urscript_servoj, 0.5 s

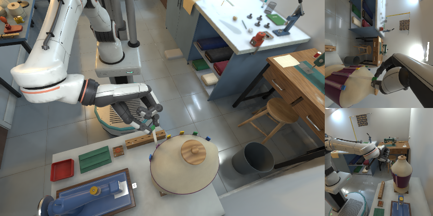R joints 4 32 64 -88 -103 56, 746 174 445, 58 48 -66, -63 78 2, 0, tips 30 54 177, 32 88 178, 9 62 106, -14 57 94, -30 54 89. Torso joints 509. Camera 949 143 881, -52 15 -84, 17 98 7
servoj([0.0721, 0.5599, 1.1179, -1.5412, -1.8061, 0.9826])
rq_move(255)
set_thumb([0.030, 0.054, 0.177])
set_index([0.032, 0.088, 0.178])
set_middle([0.009, 0.062, 0.106])
set_ring([-0.014, 0.057, 0.094])
set_little([-0.030, 0.054, 0.089])
set_torso([0.509])

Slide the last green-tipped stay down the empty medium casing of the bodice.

servoj([0.0621, 0.5674, 1.1214, -1.5476, -1.7874, 0.9687])
set_thumb([0.032, 0.062, 0.175])
set_index([0.031, 0.081, 0.176])
set_ring([-0.014, 0.057, 0.095])
